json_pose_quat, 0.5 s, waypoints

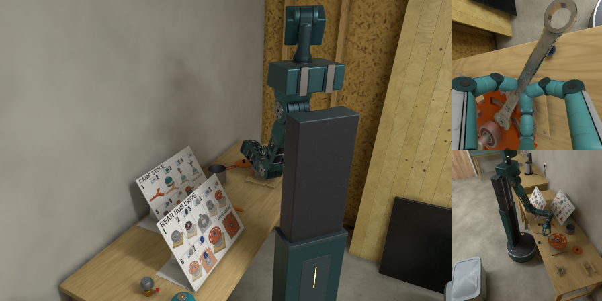R 497 -163 137, 5 -50 -86, -3 86 -50, 9, tips 0 -24 138, 6 3 135, -7 4 136. Base. Camera -939 556 996, 87 -26 -42, -30 -95 -2
{"arm": {"position": [0.497, -0.163, 0.137], "rotation": [0.019, -0.019, 0.965, -0.260], "gripper": 0.009, "thumb": [0.000, -0.024, 0.138], "index": [0.006, 0.003, 0.135], "middle": [-0.007, 0.004, 0.136]}, "base": [0.000, 0.000, 0.000]}

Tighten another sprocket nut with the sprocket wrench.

{"arm": {"position": [0.499, -0.149, 0.137], "rotation": [0.002, 0.046, 0.965, -0.260], "gripper": 0.000, "thumb": [0.000, -0.016, 0.133], "index": [0.001, 0.001, 0.132], "middle": [-0.002, 0.001, 0.132]}}
